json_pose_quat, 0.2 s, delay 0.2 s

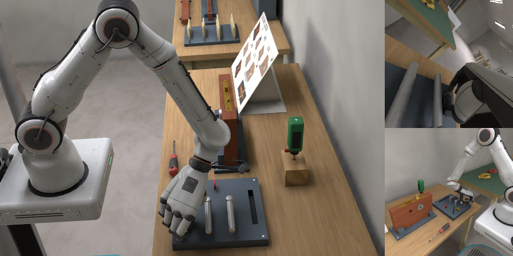R 406 -89 34, -25 0 -97, -40 -91 10, 2, tips 24 50 155, 25 84 157, 9 61 105, -14 57 94, -30 55 84. Base. Camera 503 -978 1021, -4 82 -57, 100 0 -8
{"arm": {"position": [0.406, -0.089, 0.034], "rotation": [0.027, 0.970, -0.208, -0.124], "gripper": 0.002, "thumb": [0.024, 0.050, 0.155], "index": [0.025, 0.084, 0.157], "middle": [0.009, 0.061, 0.105], "ring": [-0.014, 0.057, 0.094], "little": [-0.030, 0.055, 0.084]}, "base": [0.000, 0.000, 0.000]}

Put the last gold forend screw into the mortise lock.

{"arm": {"position": [0.407, -0.090, 0.029], "gripper": 0.000, "thumb": [0.024, 0.054, 0.154], "index": [0.026, 0.077, 0.156], "middle": [0.009, 0.062, 0.105], "little": [-0.030, 0.056, 0.084]}}
